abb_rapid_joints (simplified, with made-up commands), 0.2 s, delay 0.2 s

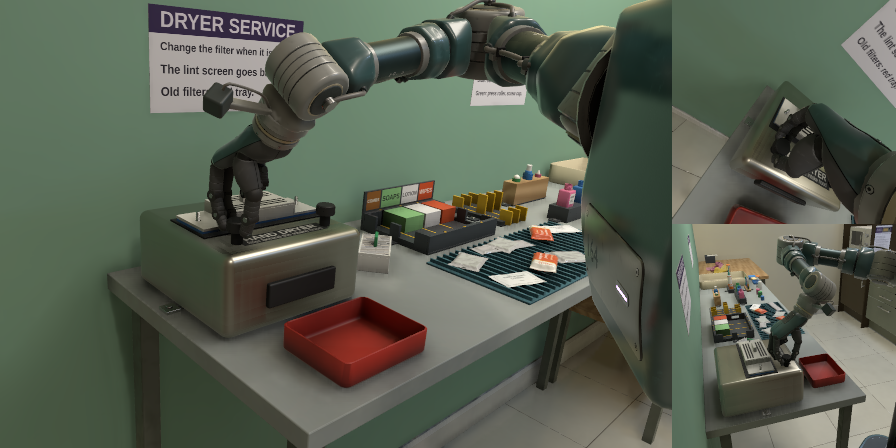R joints 117 71 -122 129 -125 82 -83, 472 -284 143, 1 -1 -100, 82 -57 1, 21, tips 15 26 124, 24 61 125, 6 62 125, -10 43 56, -22 42 51. Torso joints 705. Base. Camera 221 382 372, 17 -94 -30, -98 -20 8
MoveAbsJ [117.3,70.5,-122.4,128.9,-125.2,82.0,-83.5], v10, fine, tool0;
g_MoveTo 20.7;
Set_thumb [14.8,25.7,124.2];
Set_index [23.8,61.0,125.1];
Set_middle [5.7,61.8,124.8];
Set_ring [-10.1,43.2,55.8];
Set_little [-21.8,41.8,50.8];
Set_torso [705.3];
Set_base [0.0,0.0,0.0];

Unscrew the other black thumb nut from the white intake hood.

MoveAbsJ [117.5,70.4,-122.2,128.8,-124.8,82.2,-83.6], v10, fine, tool0;
g_MoveTo 24.2;
Set_thumb [14.7,23.2,124.3];
Set_index [23.8,62.3,125.2];
Set_middle [5.7,63.2,124.9];
Set_ring [-10.2,43.5,55.7];
Set_little [-21.3,41.8,50.8];
Set_base [-0.1,0.1,0.0];
